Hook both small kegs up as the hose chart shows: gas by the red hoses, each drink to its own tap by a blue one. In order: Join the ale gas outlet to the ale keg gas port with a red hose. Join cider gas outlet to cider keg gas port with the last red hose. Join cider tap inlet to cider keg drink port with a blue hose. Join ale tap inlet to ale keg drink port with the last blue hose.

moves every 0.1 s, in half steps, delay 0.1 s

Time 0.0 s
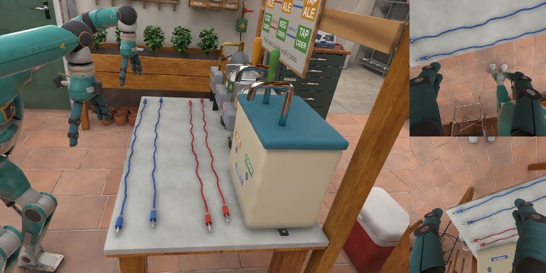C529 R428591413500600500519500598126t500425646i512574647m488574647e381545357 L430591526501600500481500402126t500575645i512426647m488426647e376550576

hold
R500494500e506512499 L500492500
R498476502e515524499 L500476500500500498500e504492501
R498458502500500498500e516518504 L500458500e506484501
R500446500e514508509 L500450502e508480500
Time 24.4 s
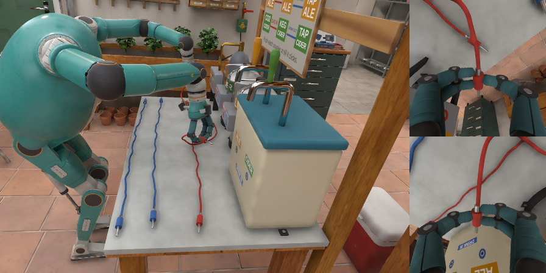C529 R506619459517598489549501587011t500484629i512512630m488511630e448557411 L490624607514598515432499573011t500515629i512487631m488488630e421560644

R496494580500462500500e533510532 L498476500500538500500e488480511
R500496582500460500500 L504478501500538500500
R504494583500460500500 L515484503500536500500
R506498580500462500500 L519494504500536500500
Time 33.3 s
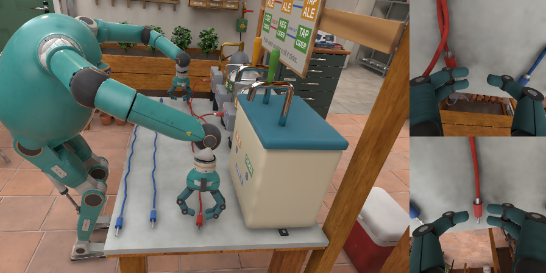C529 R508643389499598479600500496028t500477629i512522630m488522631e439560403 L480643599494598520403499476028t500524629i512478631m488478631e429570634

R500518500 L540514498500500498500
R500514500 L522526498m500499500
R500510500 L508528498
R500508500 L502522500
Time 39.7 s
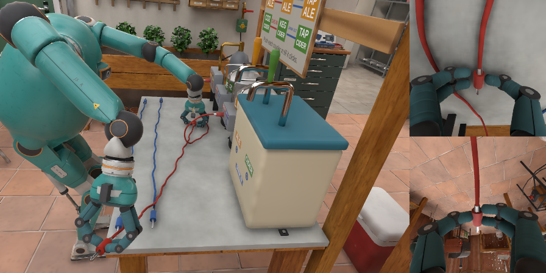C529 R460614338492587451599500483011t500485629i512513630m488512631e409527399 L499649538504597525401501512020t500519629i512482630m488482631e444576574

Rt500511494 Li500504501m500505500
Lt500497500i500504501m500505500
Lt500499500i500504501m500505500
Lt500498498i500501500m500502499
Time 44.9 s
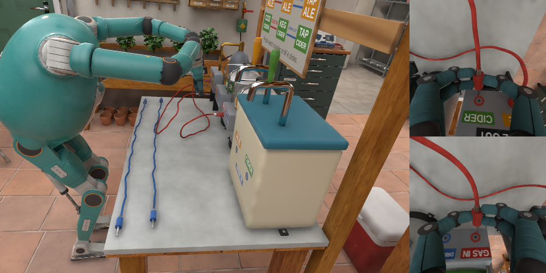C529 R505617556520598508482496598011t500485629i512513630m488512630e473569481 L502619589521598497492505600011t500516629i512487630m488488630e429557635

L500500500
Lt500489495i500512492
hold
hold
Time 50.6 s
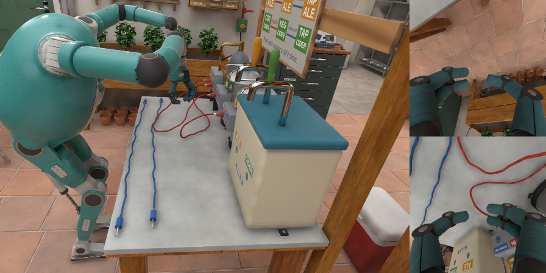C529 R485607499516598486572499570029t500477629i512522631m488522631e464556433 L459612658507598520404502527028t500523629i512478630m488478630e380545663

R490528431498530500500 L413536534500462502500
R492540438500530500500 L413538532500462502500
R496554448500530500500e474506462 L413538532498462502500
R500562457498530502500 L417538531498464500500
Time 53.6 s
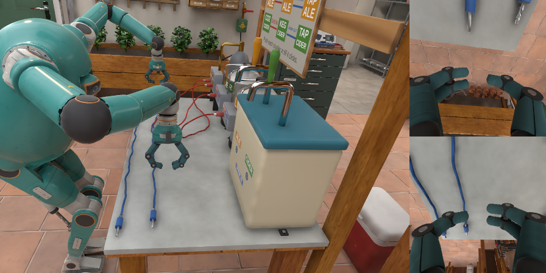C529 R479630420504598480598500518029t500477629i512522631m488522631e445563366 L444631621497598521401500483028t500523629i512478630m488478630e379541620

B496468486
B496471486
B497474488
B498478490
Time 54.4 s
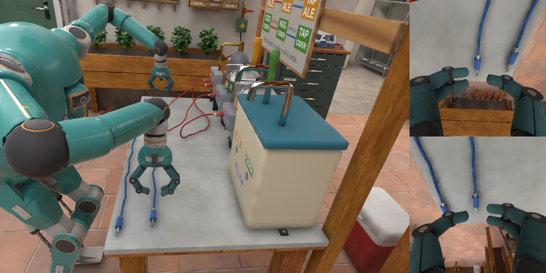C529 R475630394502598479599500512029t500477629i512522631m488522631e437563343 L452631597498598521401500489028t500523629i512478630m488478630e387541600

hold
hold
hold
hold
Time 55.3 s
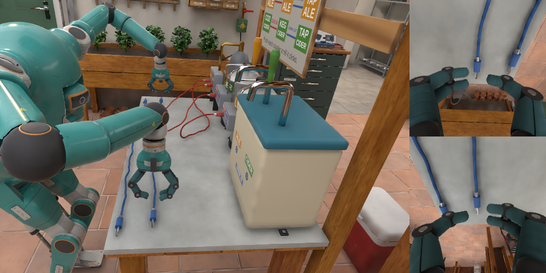C529 R474635393502598479599500512029t500477629i512522631m488522631e436566342 L452636598498598521400500490028t500523629i512478630m488478630e389543600

R499554492 L499550513500502500500
R498544496500502500500 L498542505
R499532498 L501530502
R499522498 L500522500
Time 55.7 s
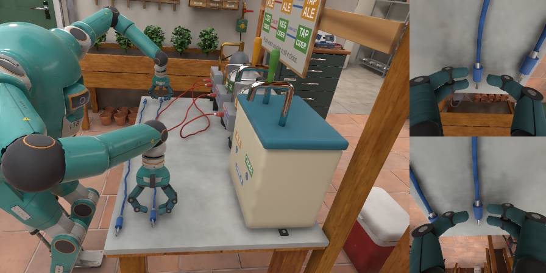C529 R474646391502598479599500511029t500477629i512522631m488522631e436571342 L451646601498598521400500491028t500523629i512478630m488478630e392546600

R500512500 L500510500
hold
hold
R500502500t500505501i500496501m500496500 L499502498t500495500i500503500m500504500
Rt500506501m500495500 L501502497i500504500m500505500
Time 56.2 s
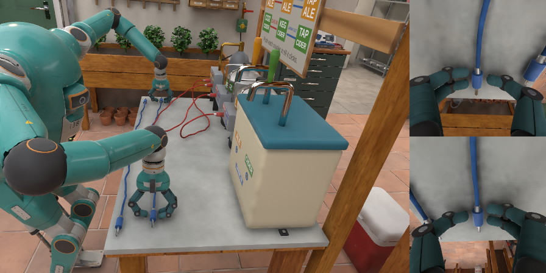C529 R474648391502598479599500511028t500477629i512522630m488522631e436572342 L451648601498598521400500491028t500523629i512478630m488478630e393547600

Rt500505500i500496501m500495500 L501500497t500495500
Rt500503500i500495501m500495500 Lt500497500i500504500m500505500
Rt500503500m500495500 Lt500498500i500504500m500505500
Ri500495501m500495500 Lt500498500i500504500
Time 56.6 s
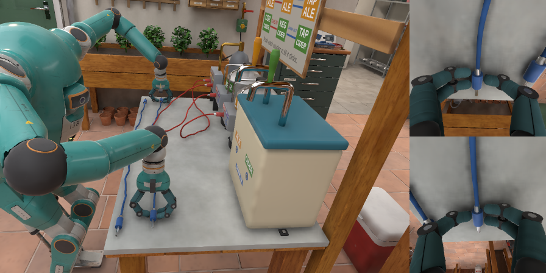C529 R474648391502598479599500511017t500482630i512516630m488516631e436572342 L451649600498598521400500491017t500517629i512483630m488484630e393547600

Rt500498499i500500501m500498500 Lt500497500i500504501m500505500
Rt500505496i500495498m500495497 Lt500502500i500504501m500499500
Rt500513491i500490494m500490494 Lt500495497i500504498m500505498
R499498498t500518488i500486492m500486492 L500498500t500488492i500509494m500510494
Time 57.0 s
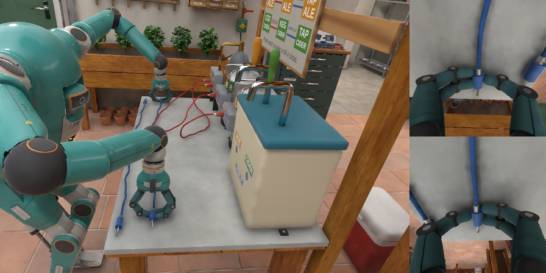C529 R474648391502598479599500511014t500483629i512514630m488513630e436572342 L451648600498598521400500491015t500518630i512486631m488486631e393547600

R500486500t500515491i500488494m500489494 L500488500t500484490i500510493m500512493
R504472500500498500500t500512494i500490495m500490495 L504474498i500510494
R512466502501492497500i500490496 L511460495500506500500t500485491i500512494m500513493
R519464503503486497500t500511494 L518448492500514500500t500486492i500510495m500512494
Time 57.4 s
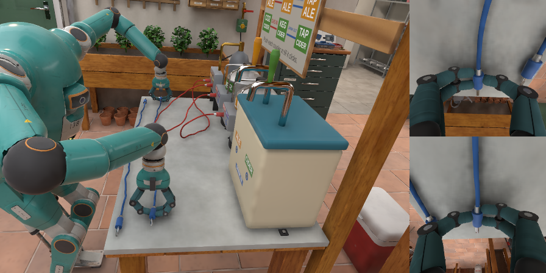C529 R475644391502598479599500512011t500485628i512513630m488513630e436569342 L452645600498598521400500492011t500515629i512487630m488487630e391545600

R523466503503476497500i500490495 L528442489500522500500t500488493m500511495
R525468503505468496500 L537438485500530500500
R528472504505466496500 L543440482500534500500
R530474505507466495500 L544440482500534500500
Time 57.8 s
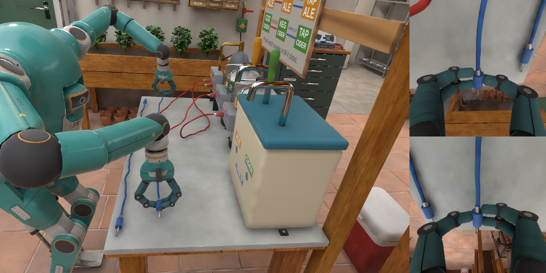C529 R480637392509598483595497531011t500485628i512513630m488513630e435566341 L459632597502598521401500510011t500515629i512487630m488487630e391543600

R530476505507464495500 L545442479500534500500
R531478502507464495500e493480494 L547444478500534500500
R532478504505464496500 L547448472502536499500
R532478504505464496500 L546450466502536499500
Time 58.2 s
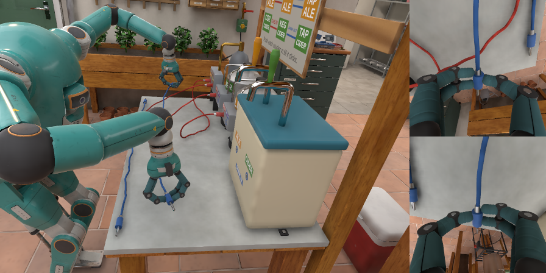C529 R487632393516598491584492554011t500485628i512513630m488513630e434562340 L469620593508598519406500535011t500515629i512487630m488487630e394542599

R532480504507464495500 L545460457501534502500
R534480503507466495500 L544466449500534500500
R532480504507466495500 L538476441500534500500
R533480506506464493500 L534484436500534500500e538504488
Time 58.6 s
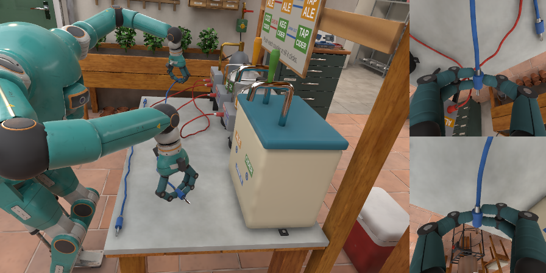C529 R494628394520598500566487574011t500485628i512513630m488513630e433561339 L478611583512598517419500558011t500515629i512487630m488487630e402544597

R533482506506464493500 L532490431500534500500e541500485
R535482505507464495500 L529496429500534500500
R535482507505464496500t500511495i500489494 L527500428500534500500
R534482510504464494500 L527500428500534500500
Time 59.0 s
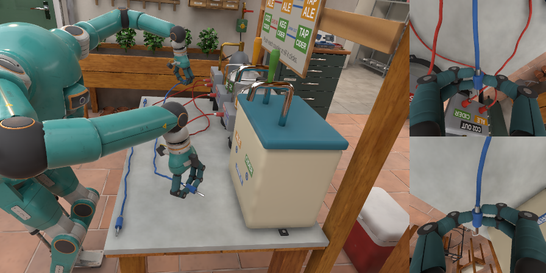C529 R501624396523597510544481588011t500485628i512513630m488513630e434561340 L485610568516598514436499577011t500515629i512487630m488487630e411545594

R534486510507464495500 L527500428500536500500
R536488509507464495500 L527500430500534500500
R536490509507464495500e517502515 L532502431500534500500
R536492509504464494500 L535508433500534500500
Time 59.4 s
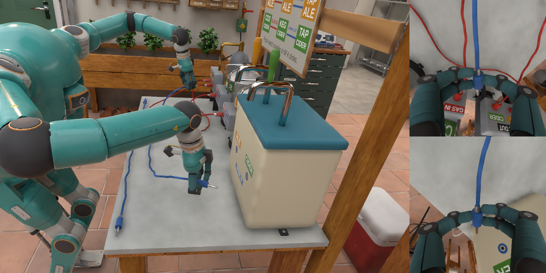C529 R509621398522595520518476595011t500484629i512513630m488512630e437562342 L491610552519598510457499590011t500515629i512487630m488487630e421548590

R538494508504464494500 L542514439497534499500
R538496508505466496500 L547522450497534499500
R534496508505470496500 L547526468500530500500
R529498507505474496500 L543528484500524500500
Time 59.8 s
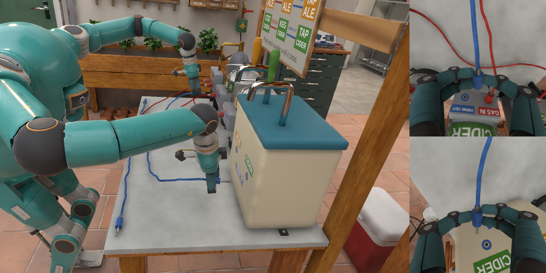C529 R517619400519594529493472596011t500484629i512513630m488512630e442564347 L500613540520598504482500598011t500515629i512487630m488487630e430552583

R528498506503484497500 L535526496500516500500
R528498506501492497500 L529520501
R519500503 L516512502
hold
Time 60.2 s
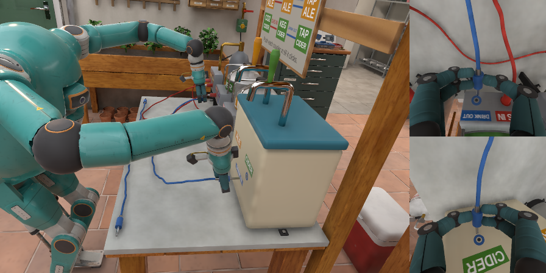C529 R523619401518593533482470594011t500484629i512513630m488512630e445566351 L507618539520598502491500600011t500515629i512487630m488487630e434555580

hold
hold
hold
R506494504500500504500 L513498499501502497500
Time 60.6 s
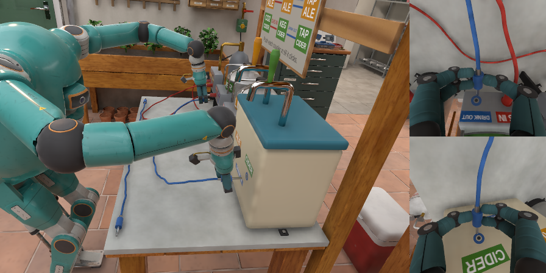C529 R523619401518593533482471594011t500484629i512513630m488512630e445566351 L508618539520598502491499600011t500515629i512487630m488487630e434555581

R512490508499500509500 L523496497501504497500
R518492508 L525498498
R519498505 L522500502
R522498502i500489493m500491496 L522500502
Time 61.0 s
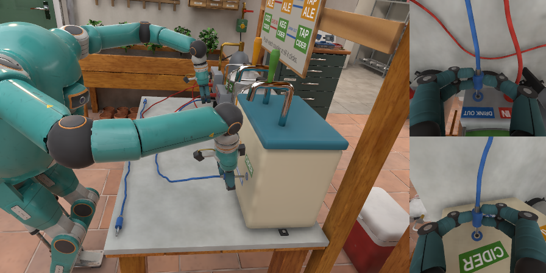C529 R526618402514594532483470594011t500484629i512513630m488512630e449566355 L512618539521598502492499600011t500515629i512487630m488487630e436556578

R525500503 L525498503
R527500502 L527498502t500487493i500511494m500512493
R527500502t500513493i500488493m500489495 L527498502t500488494i500510495
R528500504t500511494i500490494m500491496 L528498504501500497500e517494482
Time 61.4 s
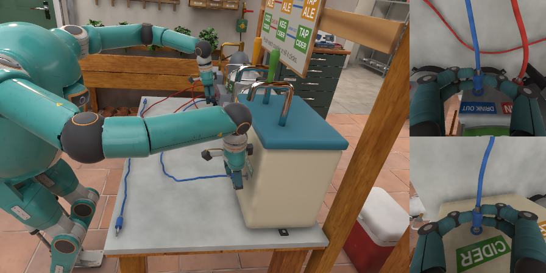C529 R531617403514593533483470594011t500485629i512512629m488512630e453566361 L517618540521598502492499600011t500515629i512487630m488487630e440557575

R527502502 L528498504m500511493
R525500503t500513493i500488493m500490495 L525498503
R528500504499500498500t500515491i500487492m500488494 L529498503t500486492i500511494m500513493
R528500504t500517488i500487493m500486492 L531500502499500498500t500484489i500512493
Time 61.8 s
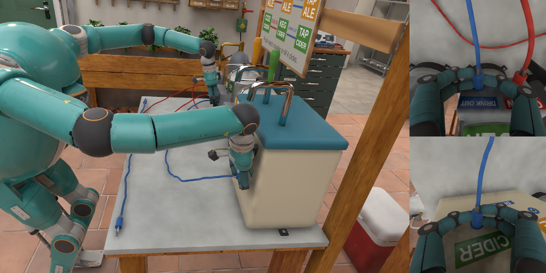C529 R534617403513594532483470594011t500485629i512512629m488512630e455566366 L520618540521598503493499600011t500516630i512487630m488487630e442557572

L522502502t500482487i500514492m500515492
R519500503 L513502501
R509500501 L504502500
R503500501 L497502499
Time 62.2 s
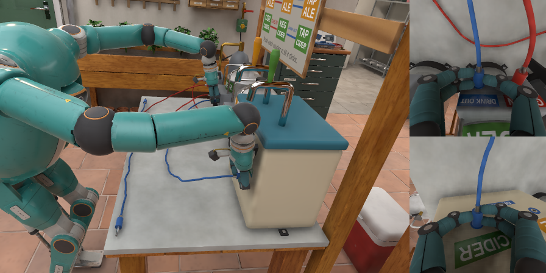C529 R534618403514594532482471594010t500485629i512513629m488512630e455567364 L521618540522598503493499600011t500516630i512487630m488487630e441556573

R498500501 L493502499
L496502500
R504500500 L500502500
hold
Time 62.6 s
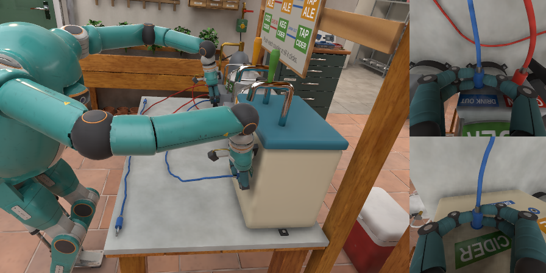C529 R533618403514594532482470594010t500485629i512512629m488512630e454567363 L520618540523597503492499600011t500516630i512487630m488487630e441556573

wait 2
Rt500513492i500490495m500489494 Lt500486491i500510495m500511494
R503502503t500504498i500496499m500496499 L500504500t500495497i500504498m500504498
R503500501t500499500i500501500m500501500 Lt500501500i500499500m500499500
R503496501t500498500i500502500m500502500 L497500499t500502500i500498500m500498500
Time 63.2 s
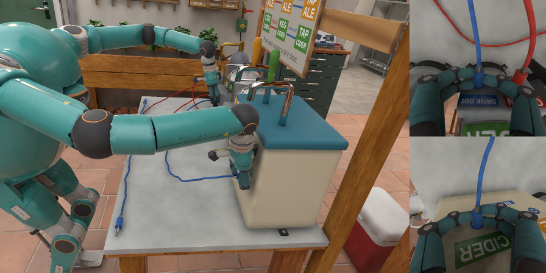C529 R533617403514594532482470594013t500483629i512513630m488513630e454567363 L520618540522597503492499600013t500517630i512486630m488487630e441556573

R493482499t500497500i500503500m500503500 L491480499t500504500i500497500m500496500
R480462498t500496500i500504500m500504500e488474477 L480460498t500504500i500496500m500495500
R459450495499508503500t500493500i500507500m500507500 L458448493499492498500t500506499i500493500m500492500
R444452495497518503500t500496500i500506501 L437450494499484498500
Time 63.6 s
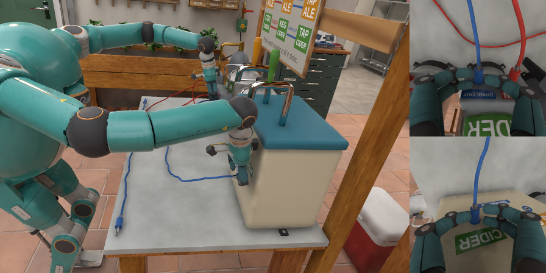C529 R529611403515594531485471594022t500479629i512518630m488517630e451562359 L516611539523597503490499600022t500521630i512482630m488482630e438553576

R435466494495528504500m500505501 L422464500500474500500
R433476491493534505500 L416476511501466502500t500501500
R433488484494536507500i500501500 L421490533499464503500
R433494480496538506500 L430496555498462501500t500499500
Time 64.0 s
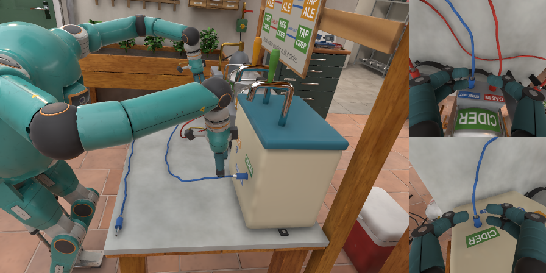C529 R515605400518596523508475596028t500477629i512521631m488522631e442557347 L499605542522597508468499595029t500524629i512478630m488478630e428548585

R435504475493538505500 L443502571498462501500e437480541
R438512471493538505500e458476466 L453504580499464503500
R441518472494536507500e459480469 L460506581499464503500
R441520477494536507500 L463508583498462501500
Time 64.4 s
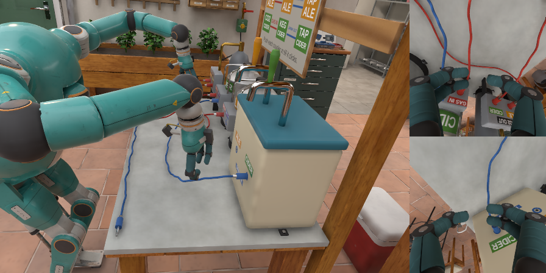C529 R502607395521597513535480591028t500477629i512522630m488522631e433553339 L488606559519597513444500583028t500523629i512478630m488478630e414545593

R439528482494538507500 L457512580500464500500
R439528484493538505500 L452514578500464500500
R438530487493538505500 L445520570501464502500
R439532488493536505500 L438526558499464503500
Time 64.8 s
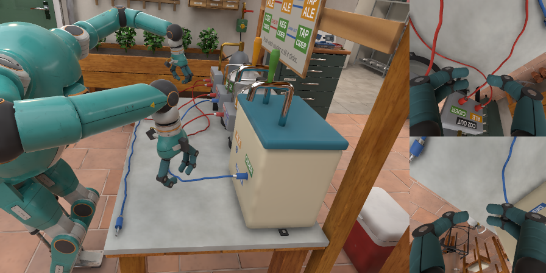C529 R489613391519598503560486579028t500477629i512522630m488522631e426552335 L478609575515597517424500564028t500523629i512478630m488478630e401543597

R440534490493536505500 L430534546498462501500
R440532492493538505500 L426538535500462500500
R440532492493538505500 L424540525500464500500
R440532492493538505500 L423542519498464501500
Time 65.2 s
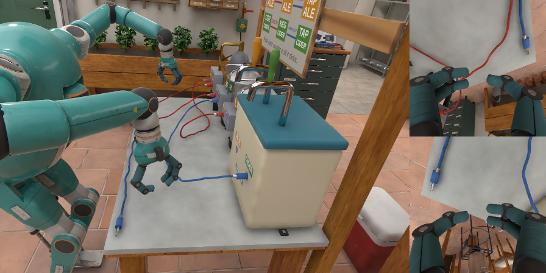C529 R475620389516598493580491560028t500477629i512522630m488522631e423552333 L462617583510598520409501541028t500523629i512478630m488478630e389540599

R440534492494538507500 L422544515498464501500
R440532492493538505500 L419546514498464501500
R440534492493538505500 L420546516500464500500
R442534491493536505500 L424544514500464500500
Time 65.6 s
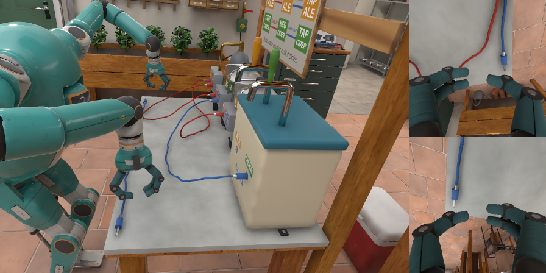C529 R463628387510598485594496535028t500477629i512522630m488522631e422554332 L445627587504598521401501515028t500523629i512478630m488478630e379536599

R449536493495532504500 L432542513498466501500
R458532493495528504500e503506501 L443540513499472503500
R471530493495524504500 L462538512499478503500
R487524495496516502500 L480530508500484500500
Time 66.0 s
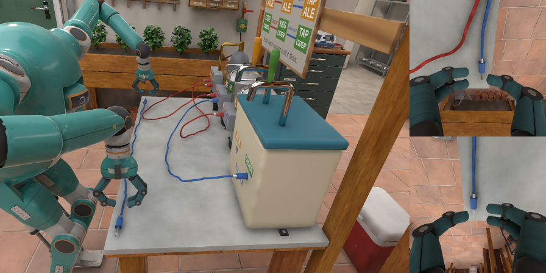C529 R453635385503598480599500514028t500477629i512522630m488522631e422556332 L432635590499598521400500494028t500523629i512478630m488478630e375534598

R494514496499508503500 L491518504
L496506502500498500500
R500500500
hold
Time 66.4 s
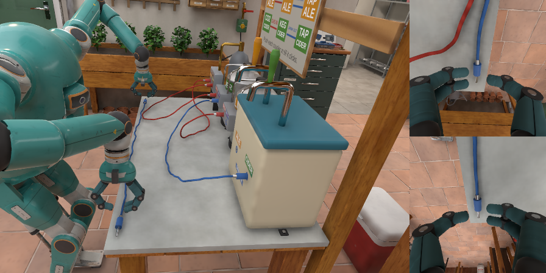C529 R452636384501598479599501511028t500477629i512522630m488522631e422557332 L431638590498598521401501490028t500523629i512478630m488478630e376534598

hold
R500512496 L500510506
R501524491499502498500 L500522511
R501534491 L500532511
R500536494 L501534508
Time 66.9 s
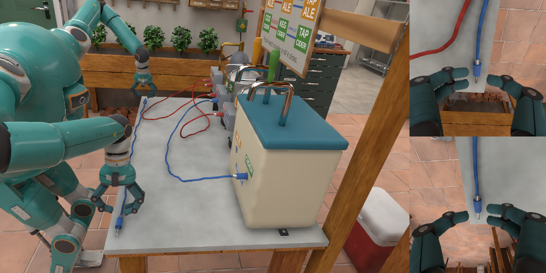C529 R453640383502598479599500510028t500477629i512522630m488522631e422559332 L431641592498598521401500490028t500523629i512478630m488478630e378536599

R498534496 L500532506
R499530498 L499528503498500501500
R500522500 L500520500
R500514500 L500514500500500500500
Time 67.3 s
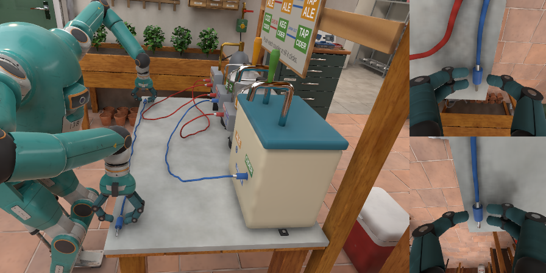C529 R452647383502598479600500510028t500477629i512522630m488522631e423562332 L431647593498598520401500490028t500523629i512478630m488478630e381538599

L500508500
R500502500
hold
Ri500501501
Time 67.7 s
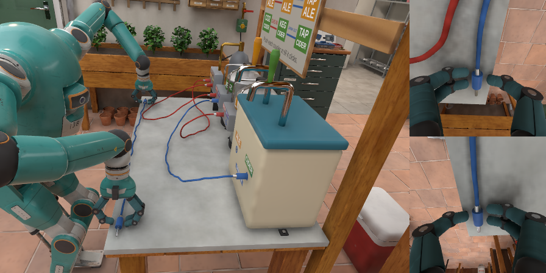C529 R453648383502598479600500510028t500477629i512522630m488522631e423563332 L431649593498598521401500490028t500523629i512478630m488478630e381539600

R499502498t500505500i500497501m500496500 Lt500496500i500504500m500504500
Ri500496501m500495500 Lt500495500m500505500
R499504498i500496501m500495500 L500502500i500504500m500505500
R500502500500500500500t500503501i500496501m500495500 L501500497t500497500i500504500m500505500
Rt500502500i500496501m500495500 Lt500498500i500504500m500505500
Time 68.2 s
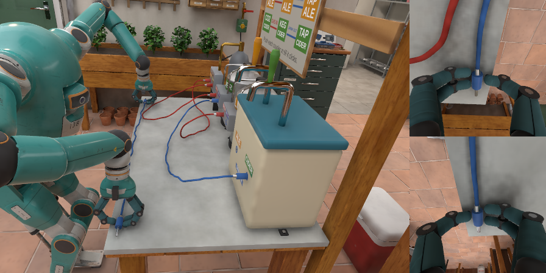C529 R453648383502598479600500510018t500482630i512517630m488517631e423563332 L431649593498598521401500490018t500518629i512483630m488483630e382539600

Rt500503500i500496501m500495500 Lt500498500i500504501m500505500
Rt500499500i500496501m500499500 Lt500497500i500504500m500505500
Rt500502498i500498499m500497498 Lt500502500i500505500m500499500
Rt500510493i500494496m500492495 Lt500498498i500502499m500503498
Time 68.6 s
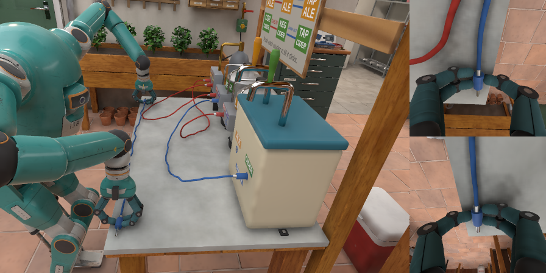C529 R453648383502598479600500510015t500482629i512514630m488514630e423563332 L431649592498598521401500490015t500518630i512487631m488486631e382539600

Rt500517489i500489493m500487492 Lt500490494i500507496m500508495
R500498500t500517489i500487493m500486492 L500498500t500483490i500511493m500513493
R500488500t500514492i500489495m500488494 L500486500t500488493i500509495m500509495
R504474500t500511495i500490496m500490496 L506472500t500488494i500509496m500511496
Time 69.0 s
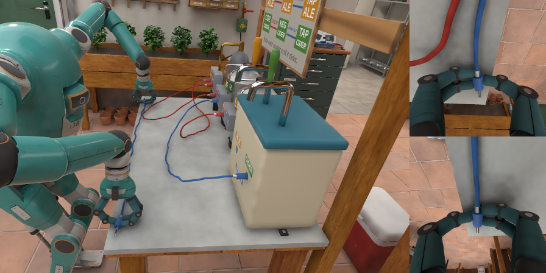C529 R452647383502598479600500510011t500485628i512513629m488513630e422562332 L431648592498598521401500490010t500515628i512488629m488488630e381538599

R515462505501494497500 L521456493500506500500
R527454508503488497500t500511494 L537446485500514500500m500511495
R538452513504478498500 L560440477500522500500i500509495
R547452513504470498500 L575438473500528500500
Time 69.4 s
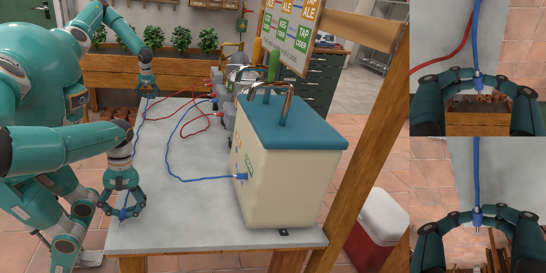C529 R458638384505598481598498519012t500485629i512513630m488513630e422558332 L439637590500598521400500499010t500515629i512488630m488488630e380537599

R554456515505468496500 L585440469500532500500
R554458516505468496500 L587442469500532500500
R555460518505466496500 L588444466500532500500
R557460518506466493500 L588444466500532500500
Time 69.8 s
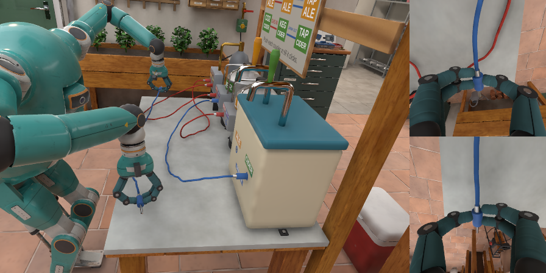C529 R469629388512598487591495542012t500485629i512513630m488513630e425556334 L457624583505598520403500523010t500515629i512488630m488488630e390541599

R557460518506468493500 L586446462502532499500e563514491
R557460518507468495500 L583448455502532499500e569508484
R557462518505466496500e515488509 L576456438500532500500
R557462518505466496500 L566468423500532500500
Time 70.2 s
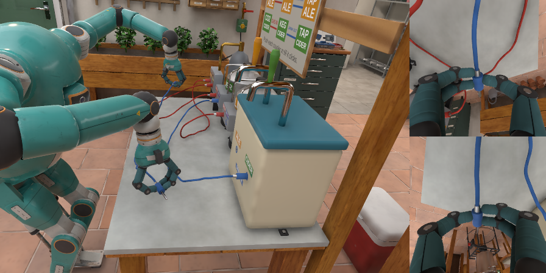C529 R482621392518598495577489563012t500485629i512513630m488513630e428554336 L475613572509598519411499545010t500515629i512488630m488488630e404544597

R556460520504466494500 L554478411502532499500
R552466526505466496500 L540492403500532500500
R551468533507468495500 L531496398499532498500
R548472543507468495500 L530498395499532498500
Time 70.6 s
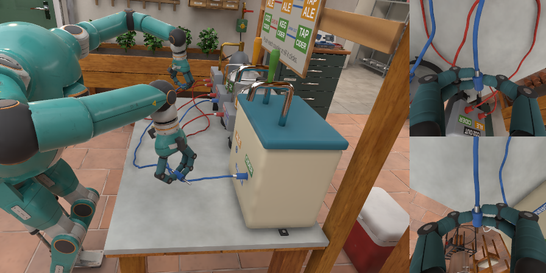C529 R493613398521598503559484579012t500485629i512513630m488513630e433554339 L485610552513598516424500565010t500515629i512488630m488488630e419547590

R542478550504466494500 L528500395500532500500
R538482556504466494500 L528500395500532500500
R530490561507468495500 L528500395500530500500e566504445
R523494566507468495500 L528500395500530500500
